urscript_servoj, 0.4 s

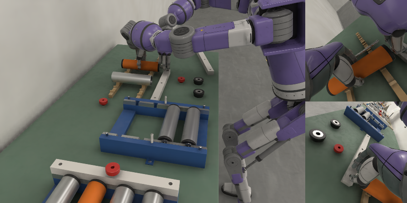R joints 123 39 -108 100 -64 43 133, 477 -38 846, 0 0 -100, -4 100 0, 18, tips 15 30 124, 24 63 125, 7 63 125, -10 40 65. L joints 107 9 -76 48 104 -68 -61, 610 -44 846, 1 0 -100, 3 100 0, 42, tips 15 -17 125, 21 -74 125, 4 -74 125, -13 -74 121. Torso joints 365. Base. Camera 303 1131 1345, 18 -84 -51, -98 -21 1
servoj([2.1450, 0.6804, -1.8931, 1.7443, -1.1238, 0.7587, 2.3271]) # right
rq_move(206) # right
set_thumb([0.015, 0.030, 0.124]) # right
set_index([0.024, 0.063, 0.125]) # right
set_middle([0.007, 0.063, 0.125]) # right
set_ring([-0.010, 0.040, 0.065]) # right
servoj([1.8594, 0.1601, -1.3335, 0.8427, 1.8097, -1.1856, -1.0651]) # left
rq_move(144) # left
set_thumb([0.015, -0.017, 0.125]) # left
set_index([0.021, -0.074, 0.125]) # left
set_middle([0.004, -0.074, 0.125]) # left
set_ring([-0.013, -0.074, 0.121]) # left
set_torso([0.365])
set_base([0.000, 0.000, 0.0000])

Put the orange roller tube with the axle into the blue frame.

servoj([2.1540, 0.7446, -1.9070, 1.8149, -1.1433, 0.7517, 2.3344]) # right
set_thumb([0.015, 0.029, 0.125]) # right
set_index([0.024, 0.064, 0.125]) # right
set_ring([-0.010, 0.040, 0.066]) # right
servoj([1.8593, 0.1605, -1.3336, 0.8441, 1.8097, -1.1850, -1.0650]) # left
rq_move(185) # left
set_thumb([0.016, -0.041, 0.120]) # left
set_index([0.021, -0.062, 0.123]) # left
set_middle([0.004, -0.068, 0.123]) # left
set_ring([-0.012, -0.071, 0.120]) # left
